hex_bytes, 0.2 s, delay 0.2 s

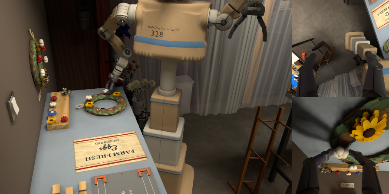R -261 813 1644, -48 86 -17, 34 0 -94, 36, tips 0 -26 145, 0 27 145. L 461 276 1136, 0 100 0, -97 0 25, 126, tips 0 75 146, 0 -74 147. Base. Camera 1719, 1 46 89, 100 -3 0

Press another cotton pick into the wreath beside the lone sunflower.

7CB7FD7AE800800800D4F8008008008008008008038127FD800800800000800800800800800800800800800
